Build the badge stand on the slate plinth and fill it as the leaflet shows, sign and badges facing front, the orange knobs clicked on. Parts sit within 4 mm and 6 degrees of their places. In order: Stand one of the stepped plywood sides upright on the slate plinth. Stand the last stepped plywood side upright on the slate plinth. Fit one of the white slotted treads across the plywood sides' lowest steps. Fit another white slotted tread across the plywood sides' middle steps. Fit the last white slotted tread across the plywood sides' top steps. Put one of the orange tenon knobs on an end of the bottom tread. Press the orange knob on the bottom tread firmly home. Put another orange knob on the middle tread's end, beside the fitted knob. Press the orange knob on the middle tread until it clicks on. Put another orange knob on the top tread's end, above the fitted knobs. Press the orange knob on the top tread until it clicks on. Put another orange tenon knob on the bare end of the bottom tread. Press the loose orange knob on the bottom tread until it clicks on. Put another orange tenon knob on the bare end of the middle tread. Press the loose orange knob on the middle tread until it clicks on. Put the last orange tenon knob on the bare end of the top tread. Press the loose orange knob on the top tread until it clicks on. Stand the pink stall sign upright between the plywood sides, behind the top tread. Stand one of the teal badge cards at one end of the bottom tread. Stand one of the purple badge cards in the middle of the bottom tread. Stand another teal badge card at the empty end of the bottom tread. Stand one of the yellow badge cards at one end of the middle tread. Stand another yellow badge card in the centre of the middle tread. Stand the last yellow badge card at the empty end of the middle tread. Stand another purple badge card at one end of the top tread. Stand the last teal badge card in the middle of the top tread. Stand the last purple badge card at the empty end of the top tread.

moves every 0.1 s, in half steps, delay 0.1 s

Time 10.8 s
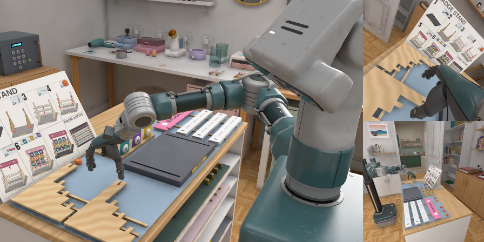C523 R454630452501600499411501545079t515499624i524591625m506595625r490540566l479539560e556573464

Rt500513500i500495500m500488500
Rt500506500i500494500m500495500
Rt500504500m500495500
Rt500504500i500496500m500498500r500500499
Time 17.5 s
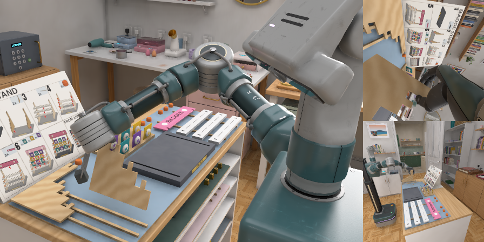C523 R456607463542546579411503545029t516527624i523571625m506571624r490543556l478542551e528553452

R544492592514500491500e557506528
R544494592514500491500e561518530
R544494592514498491500e565530531
R546494593514498491500e567544532
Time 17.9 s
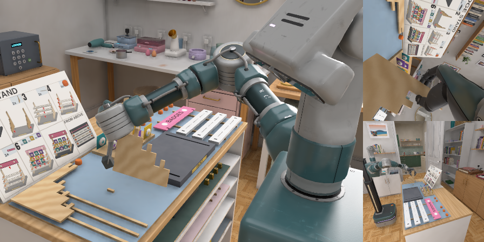C523 R466605484544534583411504545029t516527624i523571625m506571624r490543556l478542551e541557459

R546492593514500493500e567546528
R546492595514500493500e563540521
R544492592512498491500e556532515
R544492592512498491500e555534513
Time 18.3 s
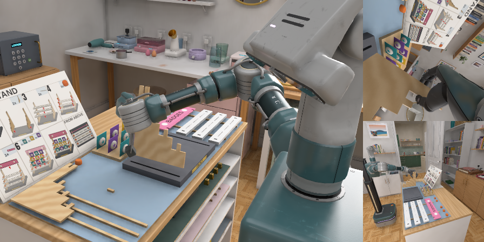C523 R475603505545523586411505545029t516527624i523571625m506571624r490543556l478542551e555565463

R546492593514500491500t501535485
R546494593514500491500
R544492592514498491500
R545494590512498492500
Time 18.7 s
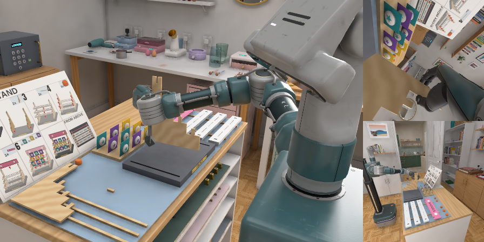C523 R485602527546511588411506546029t515527624i523570625m506571625r490543556l478542551e564570465

R542496584512498492500
R536498568510498494500
R526504549507500495500
R515516526505500497500
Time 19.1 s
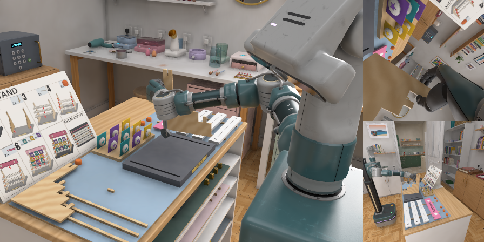C523 R493601544546502589411507546029t515527624i523570625m506571625r490543556l478542551e568573465

R506530510
R502530500
R501522496
R501510496
